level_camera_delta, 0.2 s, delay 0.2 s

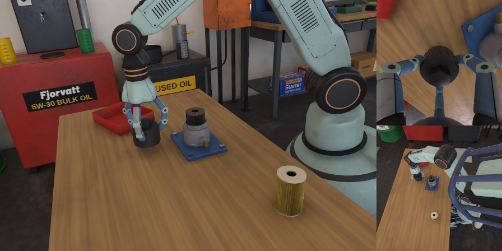R -148 357 724, 0 100 0, 81 0 -59, 69, tips 0 -43 146, 38 22 146, -35 21 146. Base. Camera 427, -3 44 90, 100 8 0

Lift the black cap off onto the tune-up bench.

R501538500500499500485t500520495i476484492m520486493 B500500500
